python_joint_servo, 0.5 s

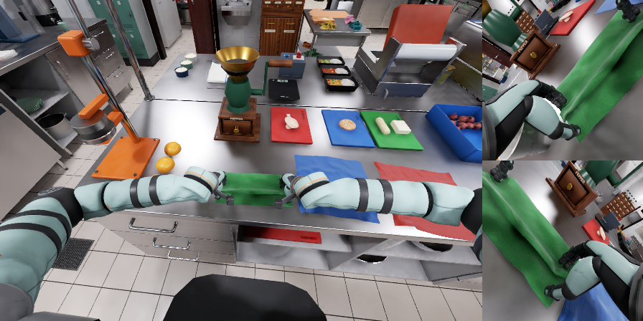R joints 60 50 -79 118 50 -83 106, 436 -103 879, 0 0 -100, 98 19 0, 44, tips 13 11 104, 18 68 105, 3 68 105. L joints 45 45 -63 120 50 -96 104, 428 113 880, -1 -1 -100, -100 8 0, 45, tips 13 -11 105, 18 -68 105, 3 -68 106. Torso joints 299. Base. Head 6 46. Camera 110 8 1423, 64 7 -77, 10 -100 -1
right.servo_j([1.050, 0.865, -1.384, 2.058, 0.865, -1.440, 1.846])
right.gripper.move(0.044)
right.move_thumb(0.013, 0.011, 0.104)
right.move_index(0.018, 0.068, 0.105)
right.move_middle(0.003, 0.068, 0.105)
left.servo_j([0.785, 0.791, -1.091, 2.091, 0.879, -1.683, 1.808])
left.gripper.move(0.045)
left.move_thumb(0.013, -0.011, 0.105)
left.move_index(0.018, -0.068, 0.105)
left.move_middle(0.003, -0.068, 0.106)
torso.move(0.299)
base.move(0.000, 0.000, 0.000)
head.move(0.098, 0.799)

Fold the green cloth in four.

right.servo_j([1.034, 0.874, -1.385, 2.098, 0.857, -1.472, 1.875])
right.move_thumb(0.013, 0.011, 0.105)
right.move_index(0.017, 0.068, 0.105)
left.servo_j([0.767, 0.793, -1.095, 2.129, 0.875, -1.717, 1.837])
left.gripper.move(0.044)
left.move_index(0.017, -0.067, 0.105)
left.move_middle(0.003, -0.069, 0.105)
head.move(0.100, 0.799)
